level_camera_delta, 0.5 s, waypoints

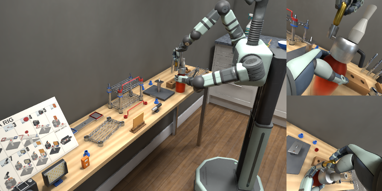R 245 649 1698, -2 100 1, -43 -1 90, 10, tips 13 27 104, 17 48 105, 3 50 105, -11 44 102. L 298 794 1731, 4 27 96, 100 1 -4, 70, tips 14 2 105, 17 -82 106, 3 -78 107, -10 -81 104. Base. Camera 914, 0 49 87, 100 -1 0

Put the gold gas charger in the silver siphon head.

R500512500500500500490t500510497i499496498m500494498r500500500 L500500501499499500485t498464499i499514502m501515498r501511501 B500500500
